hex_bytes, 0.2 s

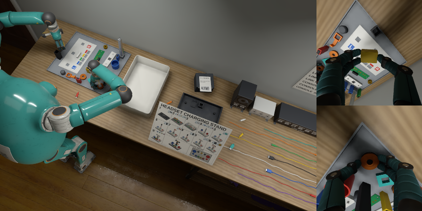R -308 1470 811, 0 100 0, -93 0 -36, 36, tips 0 -27 146, 12 27 147, -12 26 147. L -558 1332 1029, 0 100 0, -31 0 95, 35, tips 0 26 145, 12 -26 146, -12 -26 146. Base. Camera 1492, 5 91 42, 100 -6 0

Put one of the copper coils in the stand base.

8027FE7ED800800800DA380084E7DC8007BD7F58007B97F5800800800800800800D67800800800800800800800800800800800800
